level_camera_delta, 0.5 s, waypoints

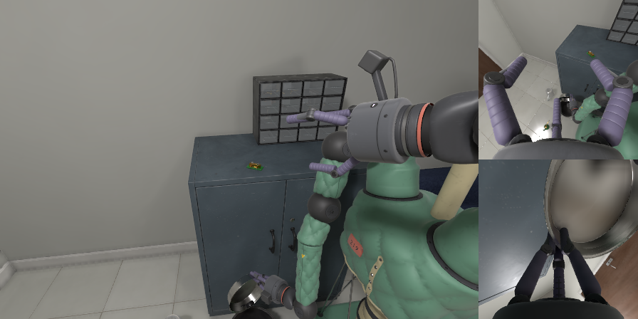R 40 864 603, -66 29 69, -25 78 -57, 8. L 120 151 375, -58 31 75, 66 -36 66, 102. Camera 1436, -1 47 88, 100 2 0

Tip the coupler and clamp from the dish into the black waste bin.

R523501465524500517492 L500500499500500500500
